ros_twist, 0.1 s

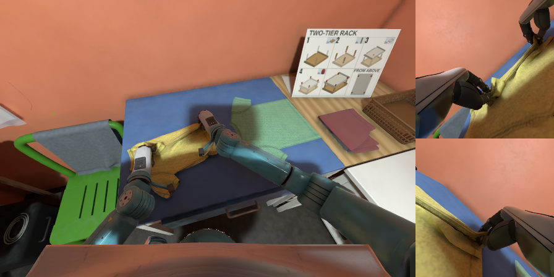R 594 25 808, 52 23 -82, 76 32 57, 0, tips 14 44 122, 22 53 125, 3 53 125. L 434 218 806, 55 15 -82, -79 -21 -57, 0, tips 18 -49 121, 24 -60 126, 4 -52 124. Base. Head 0 55. Camera 154 0 1315, 57 0 -82, 0 -100 0

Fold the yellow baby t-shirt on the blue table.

right_twist: {linear: {x: -0.001, y: -0.001, z: 0.005}, angular: {x: -0.04, y: 0.04, z: 0.00}}
right_gripper: {position: 0.000}
right_thumb: {thumb_x: 0.000, thumb_y: 0.000, thumb_z: 0.000}
right_index: {index_x: 0.000, index_y: 0.000, index_z: 0.000}
right_middle: {middle_x: 0.000, middle_y: 0.000, middle_z: 0.000}
left_twist: {linear: {x: 0.003, y: -0.001, z: 0.004}, angular: {x: 0.00, y: 0.08, z: 0.00}}
left_gripper: {position: 0.000}
left_thumb: {thumb_x: 0.002, thumb_y: 0.012, thumb_z: 0.015}
left_index: {index_x: 0.004, index_y: -0.011, index_z: 0.008}
left_middle: {middle_x: 0.003, middle_y: -0.003, middle_z: 0.009}
cmd_vel: {linear: {x: 0.000, y: 0.000}, angular: {z: 0.00}}
head: {pan: 0.00, tilt: 0.00}
